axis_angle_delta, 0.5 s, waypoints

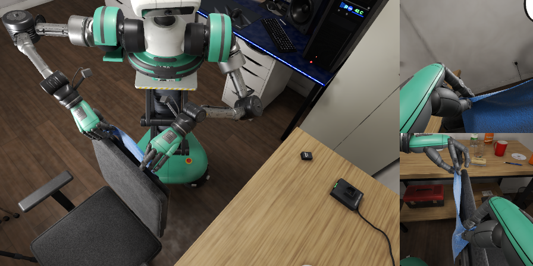R 365 -182 1028, -21 49 -85, 94 35 -3, 0, tips 10 46 124, 20 52 126, 3 59 126, -12 60 121, -27 64 109. L 498 -44 1034, 28 -48 -83, -73 45 -51, 8, tips 12 -43 124, 21 -50 125, 4 -81 125, -12 -60 121, -28 -71 109. Camera 891 49 1758, -57 9 -82, 4 100 9

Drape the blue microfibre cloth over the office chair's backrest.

right position: 4.7 -5.0 -2.1; rotation: -0.06 -0.63 -0.77 17.4; thumb: 0.7 1.9 -0.7; index: 0.0 -1.5 -0.6; middle: 0.1 -0.6 -0.2; little: 0.0 0.1 0.0
left position: 5.1 -5.0 -1.9; rotation: 0.27 0.21 -0.94 1.0; gripper: 0.0; thumb: 0.5 -2.1 -0.9; index: -0.1 1.4 -0.6; middle: 0.0 0.0 0.0; ring: 0.0 0.0 0.0; little: 0.1 0.1 0.0
